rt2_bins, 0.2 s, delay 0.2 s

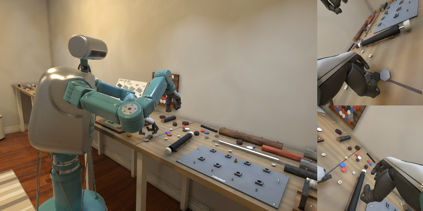R 582 -222 189, 4 2 -100, 88 48 4, 23, tips 17 21 106, 16 73 107, 6 44 74. L 472 -130 25, 5 -1 -100, -99 11 -5, 23, tips 17 -20 107, 16 -73 108, 6 -44 74. Base. Camera 199 -1125 446, 30 93 -22, 95 -30 5

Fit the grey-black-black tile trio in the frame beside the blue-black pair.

0 128 128 128 128 128 128 193 128 128 128 128 128 128 128 128 128 128 128 121 128 128 128 202 128 126 128 128 130 128 128 128 128 128 128 128
